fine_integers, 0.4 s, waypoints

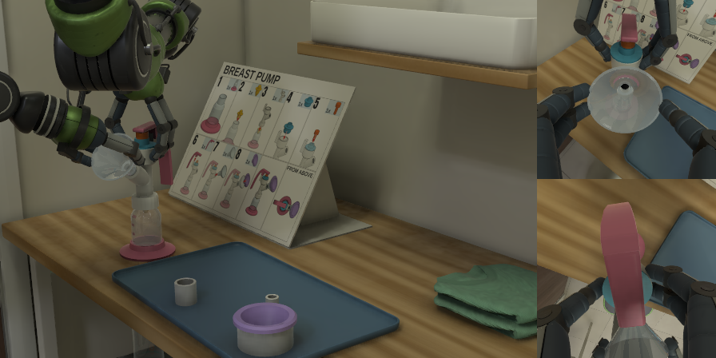R 547 134 982, 1 0 -100, 26 -97 1, 40, tips 0 -28 144, 12 28 146, -12 29 147. L 458 105 993, 80 21 -56, 25 -97 -1, 72, tips 0 44 145, 12 -46 147, -12 -45 146. Base. Camera -460 -938 1334, 75 60 -27, 62 -79 -2
54746,13421,98232,31098,4038,130,3959,0,-2824,14437,1152,2793,14606,-1151,2896,14658,45786,10539,99331,-26463,-3285,-14040,7242,0,4396,14508,1152,-4578,14651,-1151,-4534,14647,0,0,0

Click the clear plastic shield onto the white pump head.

54764,13355,98023,31113,4041,101,2502,0,407,13047,1152,284,13749,-1151,-2,13664,46206,10717,99052,-26464,-3285,-14035,5753,0,3339,14423,1151,-3664,14644,-1152,-3631,14639,-13,44,1
